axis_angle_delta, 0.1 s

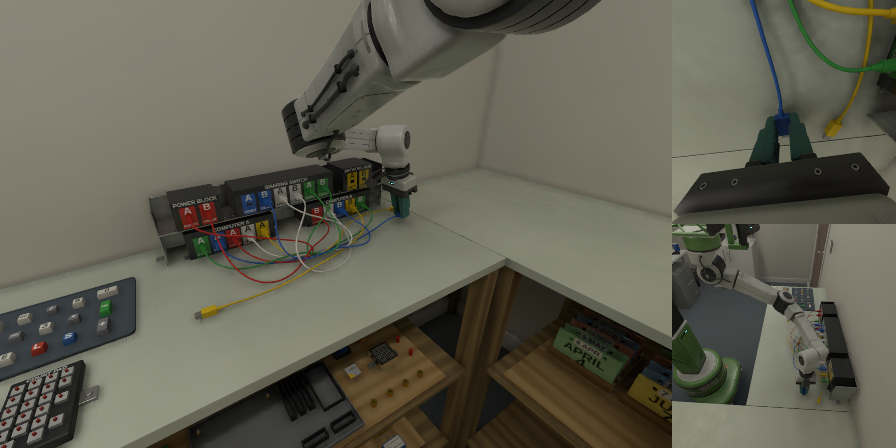R 795 -343 36, 2 -21 -98, 100 6 0, 19. Base. Camera 167 245 419, 78 -44 -45, -51 -86 -3

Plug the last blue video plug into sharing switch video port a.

position: -1.6 2.6 3.4; rotation: 0.00 0.00 1.00 5.5; gripper: 0.0
base: 0.0 0.0 0.0
